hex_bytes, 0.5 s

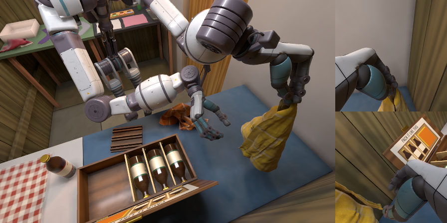R 171 498 299, 73 34 -59, -63 0 -78, 42, tips 21 26 153, 30 89 155, 5 89 154. L 293 296 264, 38 83 -40, -88 19 -45, 0, tips 20 -49 153, 31 -58 154, 6 -63 154. Base. Camera 717, -5 79 61, 100 6 0

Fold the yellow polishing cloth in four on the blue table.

800800813800800800A5080080080080080080080080080081080A8068058137F4FFC800800800800800800800800800800800800
